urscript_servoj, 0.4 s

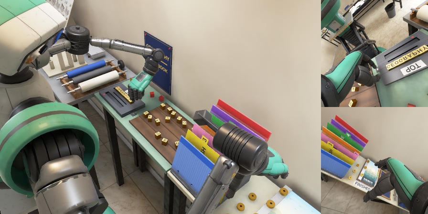R joints -8 64 53 120 75 -97 8, 380 -459 1093, 0 0 -100, 100 0 0, 96, tips 15 -12 123, 21 106 124, 4 106 125, -13 107 122, -28 104 102. L joints 89 31 -97 69 111 -107 -135, 467 193 870, -1 6 -100, 100 8 0, 11, tips 15 -28 124, 15 -65 126, 6 -44 74, -10 -40 66, -22 -39 60. Torso joints 256. Base. Camera 24 -621 1585, 44 63 -64, 82 -58 0
servoj([-0.1326, 1.1104, 0.9182, 2.0957, 1.3125, -1.6912, 0.1445]) # right
rq_move(0) # right
set_thumb([0.015, -0.012, 0.123]) # right
set_index([0.021, 0.106, 0.124]) # right
set_middle([0.004, 0.106, 0.125]) # right
set_ring([-0.013, 0.107, 0.122]) # right
set_little([-0.028, 0.104, 0.102]) # right
servoj([1.5487, 0.5460, -1.6948, 1.1966, 1.9360, -1.8677, -2.3622]) # left
rq_move(226) # left
set_thumb([0.015, -0.028, 0.124]) # left
set_index([0.015, -0.065, 0.126]) # left
set_middle([0.006, -0.044, 0.074]) # left
set_ring([-0.010, -0.040, 0.066]) # left
set_little([-0.022, -0.039, 0.060]) # left
set_torso([0.256])
set_base([0.000, 0.000, 0.0000])

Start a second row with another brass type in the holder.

servoj([-0.1297, 1.1128, 0.9213, 2.0961, 1.3156, -1.6946, 0.1464]) # right
servoj([1.5123, 0.3923, -1.6697, 1.0948, 1.9661, -1.8187, -2.3202]) # left
set_index([0.015, -0.065, 0.125]) # left
set_ring([-0.010, -0.040, 0.067]) # left
set_little([-0.021, -0.039, 0.060]) # left
set_torso([0.255])
set_base([0.000, 0.000, -0.0002])
